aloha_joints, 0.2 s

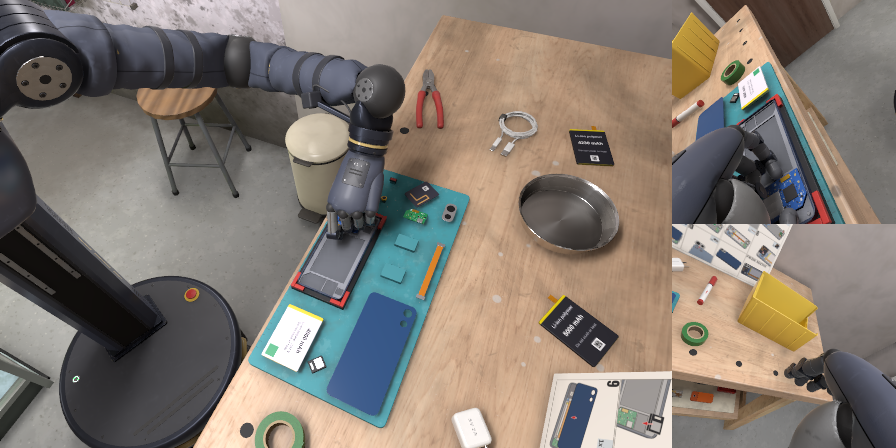R joints 124 17 -84 123 90 -96 105, 373 13 280, 0 0 -100, 100 0 0, 96, tips 15 -12 123, 21 106 124, 4 106 125, -13 107 122, -28 104 102. L joints -10 59 26 96 95 -91 -67, 388 470 19, 0 0 -100, -44 90 0, 17, tips 17 -24 106, 17 -69 108, 6 -45 65, -10 -42 57, -22 -41 52. Torso joints 688. Base. Camera 700 217 616, -45 33 -83, 66 75 -6
[-0.181, 1.025, 0.449, 1.678, 1.651, -1.594, -1.162, 0.18, 0.017, -0.024, 0.106, 0.017, -0.069, 0.108, 0.006, -0.045, 0.065, -0.010, -0.042, 0.057, -0.022, -0.041, 0.052, 2.160, 0.305, -1.473, 2.144, 1.569, -1.668, 1.836, 1.00, 0.015, -0.012, 0.123, 0.021, 0.106, 0.124, 0.004, 0.106, 0.125, -0.013, 0.107, 0.122, -0.028, 0.104, 0.102, 0.688, 0.000, 0.000, 0.000]

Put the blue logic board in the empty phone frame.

[-0.180, 1.025, 0.448, 1.678, 1.650, -1.594, -1.162, 0.20, 0.017, -0.023, 0.107, 0.017, -0.070, 0.108, 0.006, -0.045, 0.065, -0.010, -0.042, 0.057, -0.021, -0.041, 0.052, 2.159, 0.305, -1.473, 2.143, 1.569, -1.667, 1.835, 1.00, 0.015, -0.012, 0.123, 0.021, 0.106, 0.124, 0.004, 0.106, 0.125, -0.013, 0.107, 0.122, -0.028, 0.104, 0.102, 0.688, 0.000, 0.000, 0.000]
